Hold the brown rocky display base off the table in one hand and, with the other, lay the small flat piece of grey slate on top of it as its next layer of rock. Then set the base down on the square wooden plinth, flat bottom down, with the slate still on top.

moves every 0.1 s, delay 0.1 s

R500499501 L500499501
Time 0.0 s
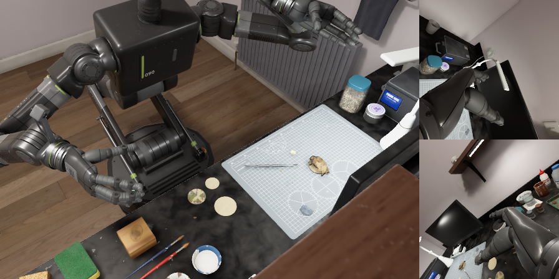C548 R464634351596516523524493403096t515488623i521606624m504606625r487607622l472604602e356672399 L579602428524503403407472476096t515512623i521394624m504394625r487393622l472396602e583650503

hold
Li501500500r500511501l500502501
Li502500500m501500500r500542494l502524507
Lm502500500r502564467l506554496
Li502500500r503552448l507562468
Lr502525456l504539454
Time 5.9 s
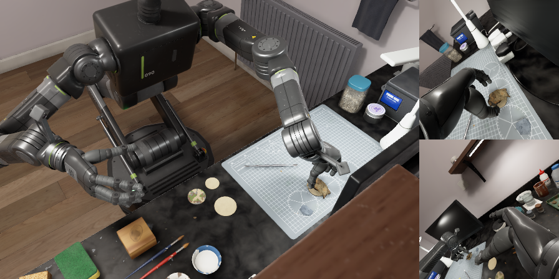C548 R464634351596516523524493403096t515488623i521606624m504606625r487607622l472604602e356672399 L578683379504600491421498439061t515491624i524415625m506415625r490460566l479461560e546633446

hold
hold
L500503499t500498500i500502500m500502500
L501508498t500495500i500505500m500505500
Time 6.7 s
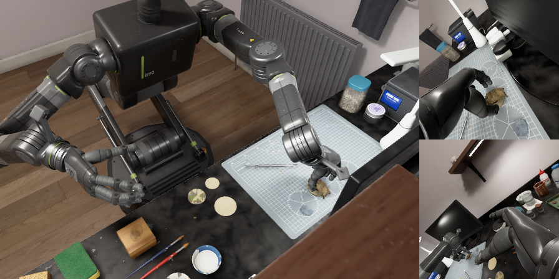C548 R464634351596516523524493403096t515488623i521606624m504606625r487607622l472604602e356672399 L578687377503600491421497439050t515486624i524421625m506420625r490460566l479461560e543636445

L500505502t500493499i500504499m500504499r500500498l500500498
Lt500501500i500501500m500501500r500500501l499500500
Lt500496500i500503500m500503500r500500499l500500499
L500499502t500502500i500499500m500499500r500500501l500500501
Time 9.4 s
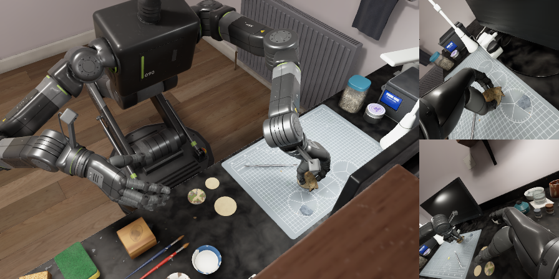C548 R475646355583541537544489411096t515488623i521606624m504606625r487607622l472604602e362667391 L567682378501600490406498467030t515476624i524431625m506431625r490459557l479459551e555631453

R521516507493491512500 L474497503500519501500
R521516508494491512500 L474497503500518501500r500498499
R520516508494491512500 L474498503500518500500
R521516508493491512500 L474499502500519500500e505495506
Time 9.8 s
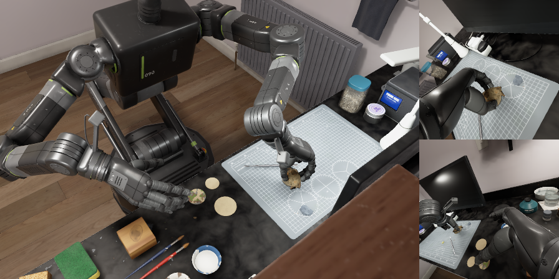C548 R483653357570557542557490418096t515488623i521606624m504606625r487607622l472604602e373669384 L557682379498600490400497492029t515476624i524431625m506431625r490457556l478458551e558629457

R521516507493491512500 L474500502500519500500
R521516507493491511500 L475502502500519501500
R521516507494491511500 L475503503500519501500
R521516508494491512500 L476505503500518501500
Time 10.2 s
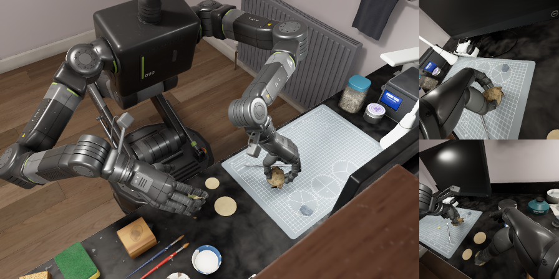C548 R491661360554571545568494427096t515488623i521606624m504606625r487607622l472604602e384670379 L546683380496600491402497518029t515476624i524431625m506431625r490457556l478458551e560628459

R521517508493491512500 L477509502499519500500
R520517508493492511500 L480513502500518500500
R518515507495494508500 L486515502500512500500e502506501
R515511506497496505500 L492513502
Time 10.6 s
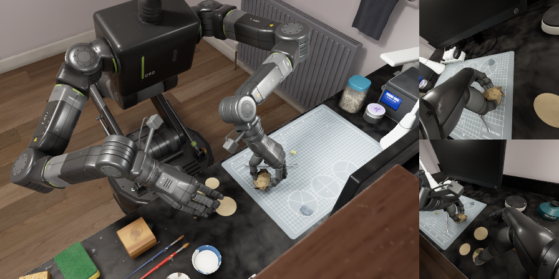C548 R498668362538582544577499436096t515488623i521606624m504606625r487607622l472604602e395669375 L538688380494600493408497540029t515476624i524431625m506431625r490457556l478458551e562630460

R509506504498498503500 L497507501
L499503501
R500499501 L500499501
hold
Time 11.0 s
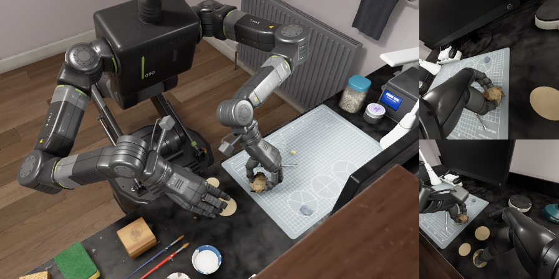C548 R500670363535583543578500437096t515488623i521606624m504606625r487607622l472604602e398669375 L538690380494600492409497540029t515476624i524431625m506431625r490457556l478458551e562631460

hold
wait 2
R500498502 Lt502487497
R500497503 L501499501
hold
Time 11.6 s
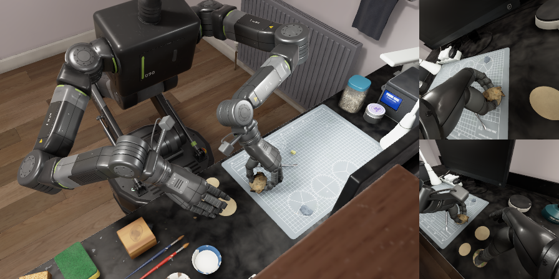C548 R500670363535583543578500437096t515488623i521606624m504606625r487607622l472604602e397669375 L537690380494600492409497540030t516476624i524431625m506431625r490457556l478458551e562631460

hold
L500499501
hold
Lt501493499i500503500m500503499
Lt500501500i500501500m500501500
L500500501i500499500m500499500
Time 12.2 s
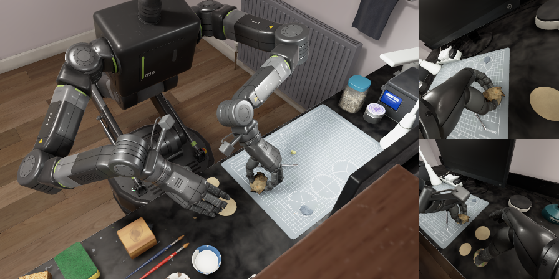C548 R500670363535583543578500437096t515488623i521606624m504606625r487607622l472604602e397669375 L538690380494600492409497540031t516477625i524431626m506431625r490457556l478458551e562631460

Lt500502500i500498500m500498500
Lt500502500i500497500m500497500
Lt500503500i500497500m500496500
Lt500509500i500492500m500492500r500501504l500501503
Lt500512500i500491500m500490500
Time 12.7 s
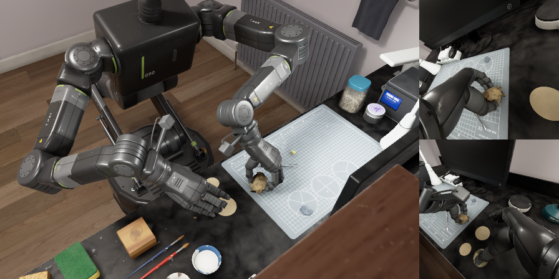C548 R500670363535583543578500437096t515488623i521606624m504606625r487607622l472604602e398669375 L538690380494600492409497540037t516479624i524427626m506427625r490457556l478458551e562631460

Lt499512500r500502507l501502506
Lt499509499m500496500l500501503
Lt500502500r500500503
Lt500497500r500500502l500500502
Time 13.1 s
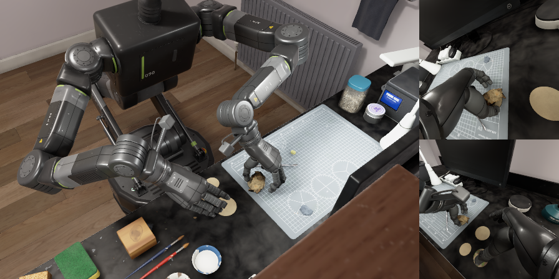C548 R500670363535583543578500437096t515488623i521606624m504606625r487607622l472604602e398669375 L538690380494600492409497540057t515492624i524419626m506420625r490459563l478460556e562631460

Lm500498500r500500502
hold
Lr500500502l500500502
Lt500499500r500501501
L500494501l501500501
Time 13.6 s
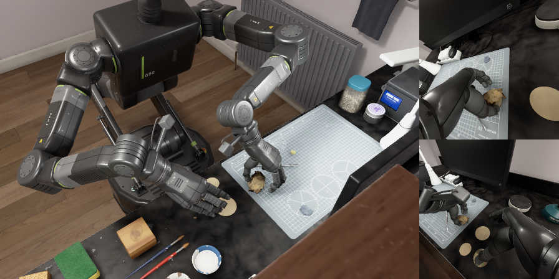C548 R500670363535583543578500437096t515488623i521606624m504606625r487607622l472604602e398669375 L538690380494600492409497540054t515488624i524419626m506419625r490459566l478461559e562631460

L501485501499501501500m500498501
L507475497498502501500m500499500
L517470491496504502500m500501500
L528475482493505502500e508494511
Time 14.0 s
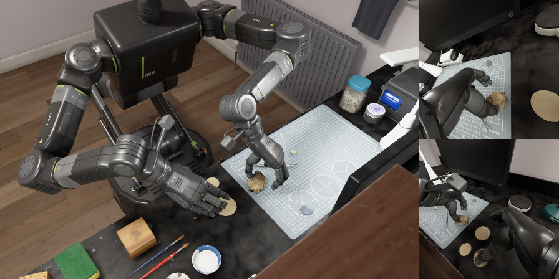C548 R500670363535583543578500437096t515488623i521606624m504606625r487607622l472604602e398669375 L540682378492599490410497543054t515488624i524419626m506418625r490460566l479460559e563628462

L540486475492506503500e509502510
L545496471492507503500e507510507
L545502471492507503500e506515505
L539505475492506502500e503515501
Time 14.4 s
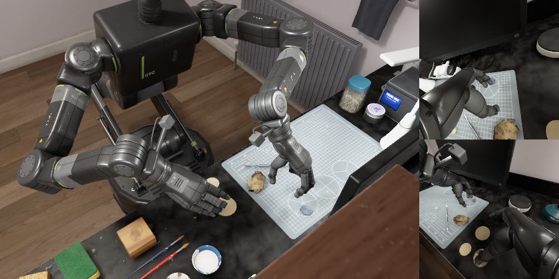C548 R500670363535583543578500437096t515488623i521606624m504606625r487607622l472604602e397669375 L556679366486597481414498551054t515488624i524419626m506419625r490460566l479460559e566630465

L531508481493505501500
L520506488495503501500
L510503495
R500499501
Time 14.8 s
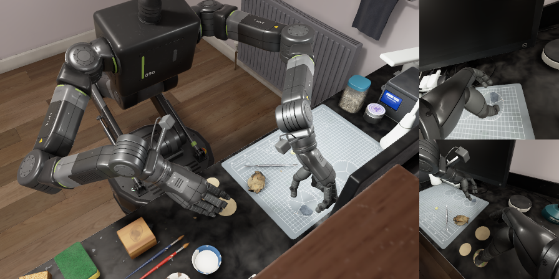C548 R500670363535583543578500437096t515488623i521606624m504606625r487607622l472604602e397669375 L565682360484596476417500555054t515488624i524419626m506419625r490460566l479460559e567635465

hold
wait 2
Lt500502501i499496501m500505498
Lt499510501i496488501m499518489
Lt500518500i495481500m499532471
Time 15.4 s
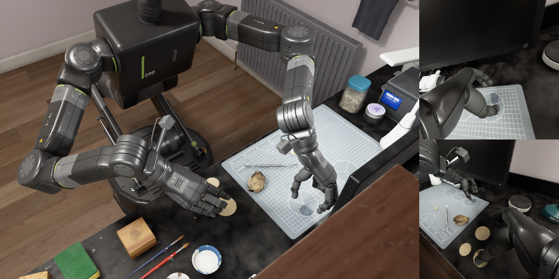C548 R500670363535583543578500437096t515488623i521606624m504606625r487607622l472604602e397669375 L565682360484596476417500555055t515489625i524417626m506422624r490460566l479460559e567635465

Lt500521498i494480497m500531458
Li494487497m501517464
Li496495498m501506478
hold
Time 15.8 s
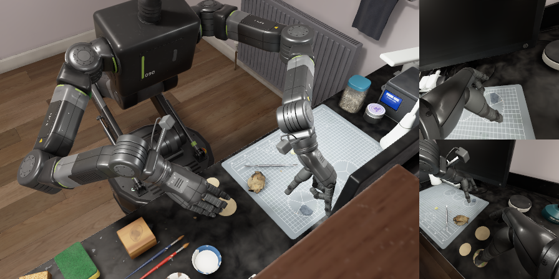C548 R500670363535583543578500437096t515488623i521606624m504606625r487607622l472604602e397669375 L565682360484596476417500555070t515511623i516396624m506455580r490460566l479460559e567635465

Lm500501496
Lt500501500
Rr500499500
Ri501500500m501500500r500480501l501492504
Ri502500500m502500500r501448487l503463506
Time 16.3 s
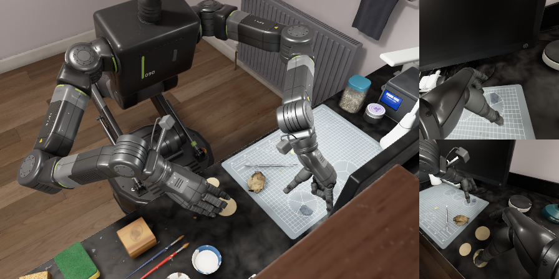C548 R500670363535583543578500437096t515488623i521606624m504606625r487606622l472604602e397669375 L565682360484596476417500555072t515512623i515394624m506456574r490460566l479460559e567635465

Rr502437457l507439486
Ri502500500r502457447l506445457
Rr502485460l505472453
Rr501498486l501496471
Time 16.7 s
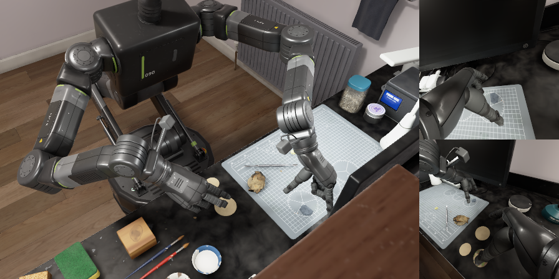C548 R500670363535583543578500437096t515488623i523605624m506606625r489540576l479539578e397669375 L565682360484596476417500555072t515512623i515394624m506456574r490460566l479460559e567635465

Rr500500498l500501491
R501499502t500502501i500494501m500497500r500500497l500501497 Lt500495502i500503501
R505499504499499501500t500508501i500489501m500492500l500500498 Lt500490502i500508502
R510500506497497502500t500511501i500486501m500488500 Lt500487501i500511501
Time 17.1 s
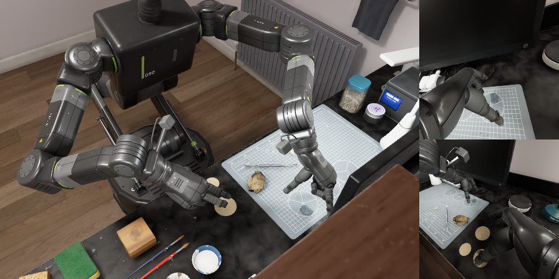C548 R501670363535583543578500437096t515489623i524602625m506605625r490540568l479539560e398669375 L565682360484596476417500555069t515510624i515396624m506456574r490460566l479460559e567635465

R515501508496495503500t500512501i500488500m500488500 L500500501t500489499i500512500
R519502510495495503500t500512500i500491500m500488500 L500501501t500491496i500511494
R522503512493494503500t500505500i500496500m500495500 L500502501t500491491i500512487
R524503514492493504500t500505500i500497500m500495500 L499502502t501488483i501512483
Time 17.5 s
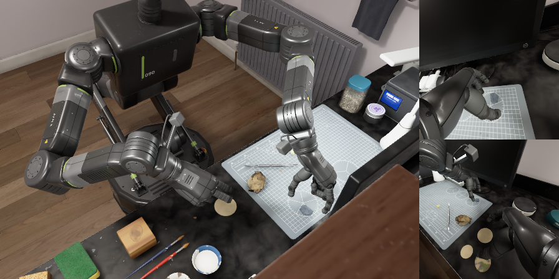C548 R507671366529587540581500442070t515504625i524587626m506590625r490540567l479539559e406668373 L565683360484596476417500555045t515495623i515413622m506456574r490460566l479460559e567635465

R526503515492493505500i500499500m500499500 L499503502i501510488
R526503514493493505500t500507500i500497500m500497500r500500498l500500499 L500504502t500496491i501503494
R526504514493493504500t499500500i500501500m501500500r500500499l501500500 L500506501t500496497i500502499
R526505514492493504500t500505500i500497500m500496500 L500506501t500497499i500502499
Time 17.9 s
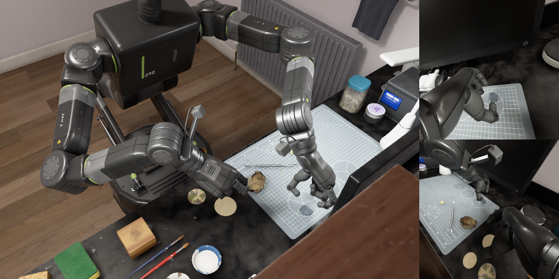C548 R516673371519592534587500451063t515508625i524585626m506587625r490540566l479539559e418666372 L565684360484596476417500555030t516485607i516423608m506456574r490460566l479460559e567636465

R526506514492493504500t500499500i500501500m500498500r500500501l500500501 L499507501t500498499i500501500
R525506513492493505500m500499500 L499506501t500498500i500502500
R524508513492493505500t500499500 L499506501t499500500i500500501
R522508512493493504500 L499506501t499500500
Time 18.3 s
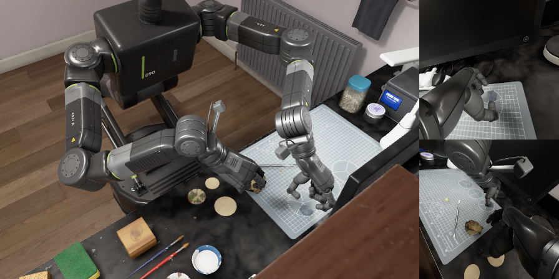C548 R526676375510596525591501460062t515509625i524585626m506585625r490540566l479539560e429663373 L565688360484596476417500555026t516482606i516425607m506456574r490460566l479460559e567638465

R518510510494494503500 L500506501500499500500t500501500i500499500
R515509508495495503500 L499505501t501500500
R510509505496497502500 L499503501
R506508503 L499502501
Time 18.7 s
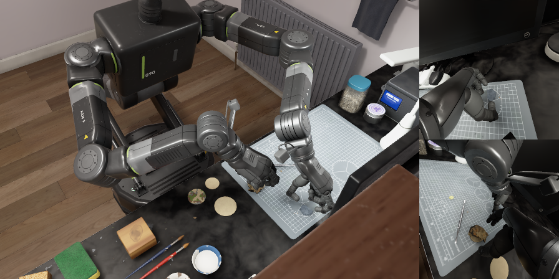C548 R534681379503598518594503467062t515508625i524585626m506585625r490540566l478539560e436662375 L565690360484596475416500554026t516482607i516425608m506456574r490460566l479460559e567639464

R502505502
hold
hold
hold
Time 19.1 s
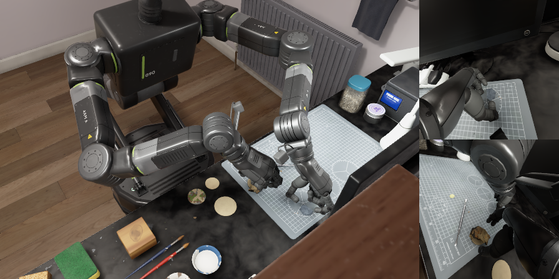C548 R535683379503598517594503467062t515508625i524585626m506585625r490540566l478539560e437663375 L565691360484596475416500554026t517481606i516424608m506456574r490460566l479460559e567639464

hold
R499499500
hold
R499499500
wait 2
R499500501t500505500i500496500m500495500 L499499501
R500502501 L500501500
R501504502i500496500m500495500 L501502500
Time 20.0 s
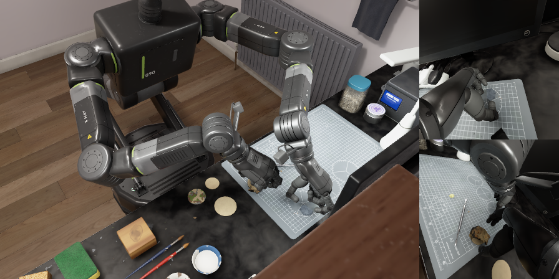C548 R535683379503598517594503467056t515512625i524583626m506582625r490540566l478539560e436663375 L565691360484596475416500555026t517481606i516424608m506456574r490460566l479460559e567640464

R501504502t500504500i500495500m500495500 L502502500
R501504502t500504500i500495500 L502502500
R501504502t500503500i500498500m500498500r500500499 L501502500
R501504502t500508499i500496499m500496499r500500498l500500498 L501503500
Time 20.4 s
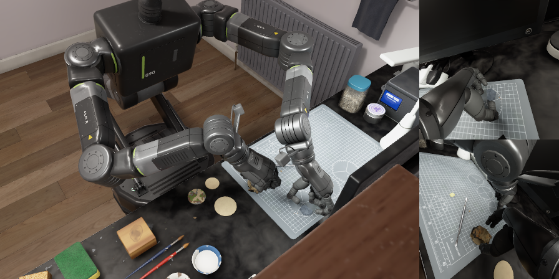C548 R535685379503598517594503467047t515516625i524578626m506577625r490540566l478539560e437664376 L566692360484596476416500554026t517481606i516424608m506456574r490460566l479460559e566640464

R500504501t500501500i500499500m500499500r500500499l501500500 L501503500500499500500
R500504501r500500501 L501503500
R500505501r500500501l500500501 L500503500
R499505501m500501500 L499503501
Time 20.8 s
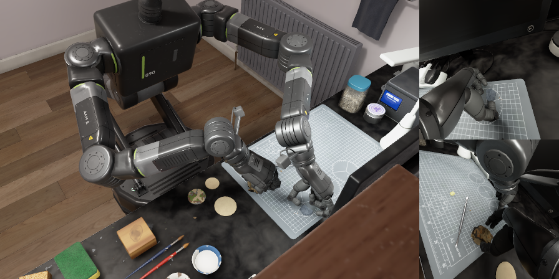C548 R536688379503598517594503467044t515517624i524577626m506576625r490540566l479539560e436665376 L567694359484596475416500554026t517481606i516424608m506456574r490460566l479460559e566641464

R499505501 L499503501e498500497
R499503500 L499502501
L499502501
L499504501
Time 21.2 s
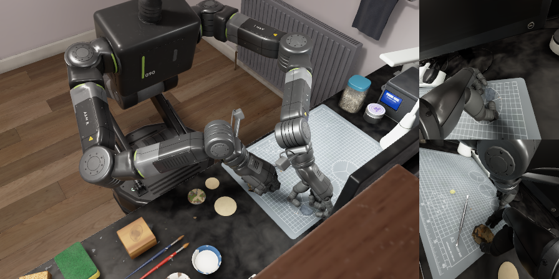C548 R535689379503598517594503467045t515517625i524577626m506577625r490540566l478539560e436666376 L566695359484596475416500554026t517481606i516425607m506456574r490460566l479460559e566641464

L500499501
Lt499500500
hold
L499499501
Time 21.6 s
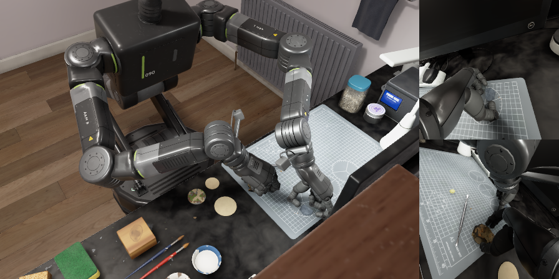C548 R535690379503598517594503467045t515517625i524577626m506577625r490540566l478539560e436666376 L566695359484596475416500554026t516481606i516425607m506456574r490460566l479460559e566641463

hold
Lt499501500
L499499501t500500501i500501500
Lt500496500i500505500
L499500501t501496500
L499501501t501496500i501505500
Li501505500
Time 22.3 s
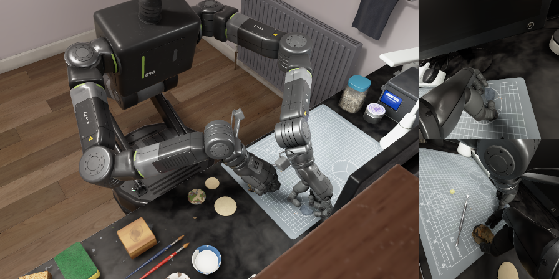C548 R535689379503598517594503467045t515517625i524577626m506577625r490540566l478539560e436666376 L566695359484596475416500554021t516479606i517429607m506456574r490460566l479460559e566641464

Li500505500
Lt499503500i500505500
Lt499503500i500505500
Li500505500
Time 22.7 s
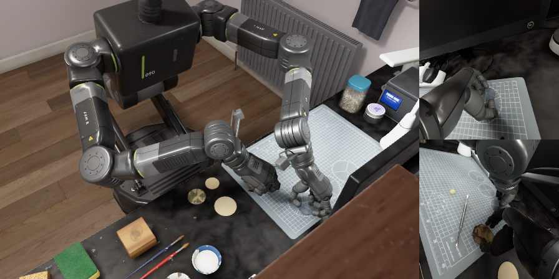C548 R535689379503598517594503467045t515517625i524577626m506577625r490540566l478539560e436666376 L566695360484596475416500554018t517479606i517434608m506456574r490460566l479460559e566641464

Li500505500
L499501501t499500501i500501500
Lt500498500i500501499m500500498r500499498l500500499
L499502501m500500497r500500497l500500497
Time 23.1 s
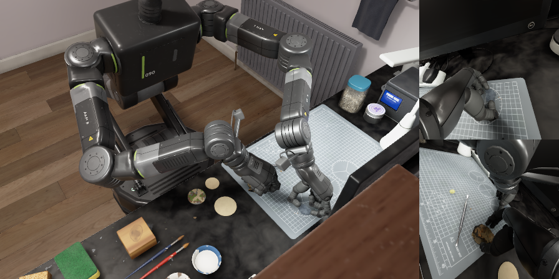C548 R535689379503598517594503467045t515517625i524577626m506577625r490540566l478539560e436666376 L566695359484596475416500554018t517480606i518437608m506456574r490460565l479460559e566641464

Lt500497500i500503499m500500497
Lm500500497r500500497
Lm500500497l500499498
Lm500500497r500499498
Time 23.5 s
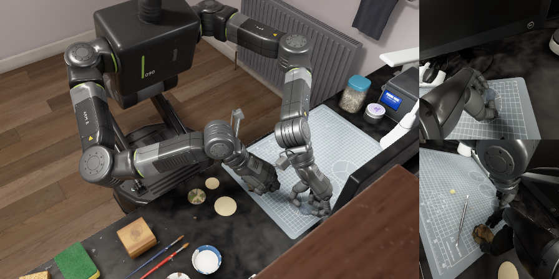C548 R535689379503598517594503467045t515517625i524577626m506577625r490540566l478539560e436666376 L566695360484596475416500554017t517479607i518436608m506456570r490460562l479460556e566641464

Lr500499498
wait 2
R500501501t500504500i500495500m500496500
R501503501t500505500i500494500m500495500
Rt500505500i500494500m500495500
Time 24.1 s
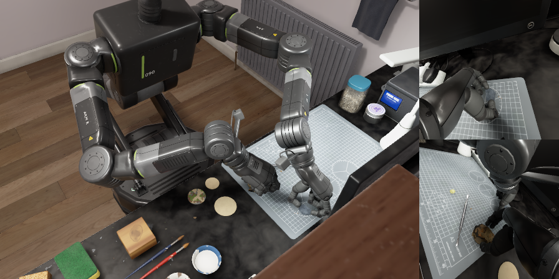C548 R536690379503598517594503467039t515520625i524573626m506574625r490540566l478539560e436666376 L566695360484596475416500554017t517479607i518436608m506456568r490459560l478459555e566641464

Rt500505500i500494500m500495500
R499501501t500504500i500494500m500495500
Rt500499500i500499500m500495500
Rm500495500
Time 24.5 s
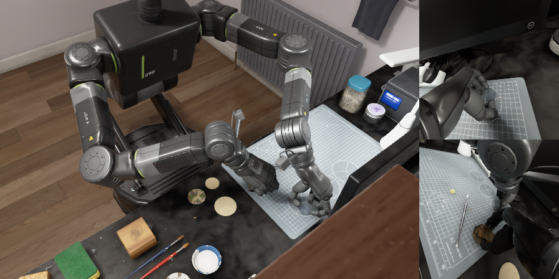C548 R536690379503598517594502467033t515521625i524570626m506569625r490540566l478539560e436666376 L566695360484596475416500554017t517479607i518436608m506456568r490459560l478459555e566641463

Rt500502499i500497499m501500500
Rt500509499i499494499m500499500r500500499l501500499
Rt501513498i499493499m500498499r500500497l501500497
Rm499496499
Rt501511498m500497499r500500497
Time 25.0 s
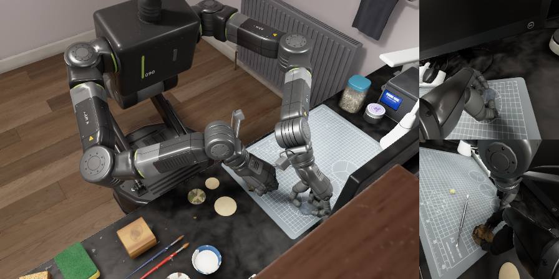C548 R536690380503598517594503467031t515522625i524568626m506568625r490540564l479539558e436666376 L566695360484596475416500554017t517479607i518436608m506456568r490459560l478459555e566641463

Rt501511498i499493498m500496499r500500497l500500498
R499498500500501500500t501512498i499492498l500500498 L500499501499501499500
R499492500500504500500t501514497i499491498m500495498r500500497l500501498 L500492501499502499500
R500487500500508500500t501515497m500495498l501501498 L502482505497504499500
